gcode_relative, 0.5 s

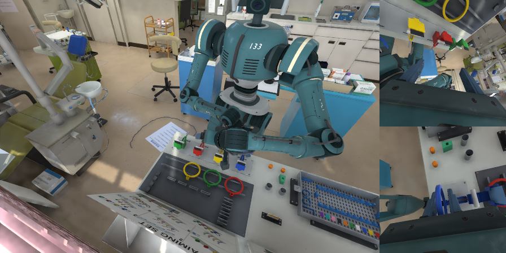R 262 212 894, -18 50 -84, 94 34 0, 24. L 418 93 1017, -29 -65 -70, 66 -67 34, 88. Base. Camera 813 362 1533, -53 -50 -69, -69 73 0

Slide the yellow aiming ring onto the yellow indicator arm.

T1 G91 G1 X7.5 Y-19.0 Z31.9
